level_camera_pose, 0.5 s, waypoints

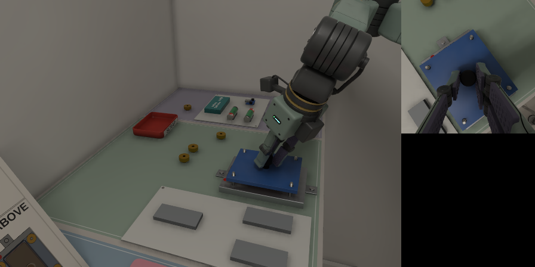R 122 319 509, -23 91 35, 83 0 56, 23. Camera 1204, -1 46 89, 100 3 0
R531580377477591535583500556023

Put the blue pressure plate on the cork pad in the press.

R530580377477591535583500556012
